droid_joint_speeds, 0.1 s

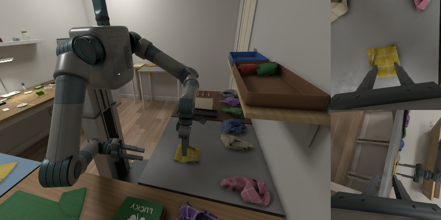R joints 15 43 -121 113 -80 -94 -157, 249 -179 764, 93 25 -26, 25 7 97, 47. L joints 61 0 -93 87 -119 86 88, 485 -126 800, 0 0 -100, 0 -100 0, 60. Torso joints 793. Camera 591 -769 1377, -27 85 -46, 96 28 -5

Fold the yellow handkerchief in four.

[0.00, 0.00, 0.00, 0.00, 0.00, 0.00, 0.00, 0.63, 0.04, 0.01, -0.03, -0.11, 0.04, -0.11, -0.39, 0.75, 0.000]
